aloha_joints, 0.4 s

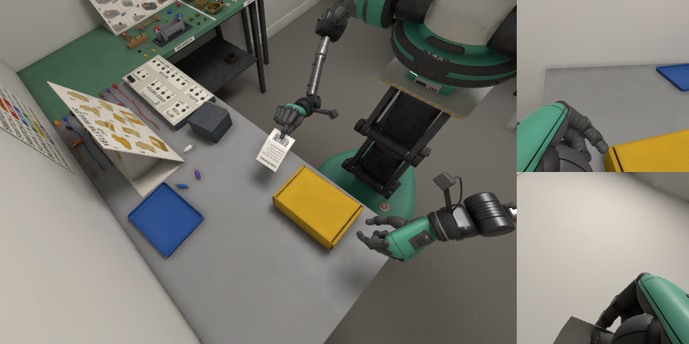R joints -18 43 -16 117 53 41 -21, 457 -202 948, 94 27 -19, 21 -1 98, 0, tips 15 43 124, 16 54 125, 7 45 63, -10 43 56, -22 42 51. L joints 44 63 -48 114 62 -39 63, 522 134 947, 5 -66 -75, -100 -6 -1, 11, tips 15 -28 124, 15 -66 125, 6 -43 74, -10 -40 66, -21 -39 59. Torso joints 267. Base. Camera 775 129 1559, -26 -42 -87, -72 68 -12
[0.766, 1.098, -0.845, 1.995, 1.079, -0.679, 1.104, 0.12, 0.015, -0.028, 0.124, 0.015, -0.066, 0.125, 0.006, -0.043, 0.074, -0.010, -0.040, 0.066, -0.021, -0.039, 0.059, -0.321, 0.746, -0.283, 2.043, 0.924, 0.709, -0.373, 0.00, 0.015, 0.043, 0.124, 0.016, 0.054, 0.125, 0.007, 0.045, 0.063, -0.010, 0.043, 0.056, -0.022, 0.042, 0.051, 0.267, 0.000, 0.000, 0.000]

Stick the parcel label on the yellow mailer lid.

[0.800, 0.826, -0.899, 1.913, 0.819, -0.790, 1.241, 0.13, 0.015, -0.028, 0.124, 0.015, -0.066, 0.125, 0.006, -0.043, 0.075, -0.010, -0.040, 0.066, -0.021, -0.039, 0.060, -0.186, 0.447, -0.456, 1.990, 0.852, 0.633, -0.584, 0.00, 0.015, 0.050, 0.121, 0.017, 0.047, 0.122, 0.007, 0.045, 0.062, -0.010, 0.042, 0.056, -0.022, 0.042, 0.051, 0.267, 0.000, 0.000, 0.000]
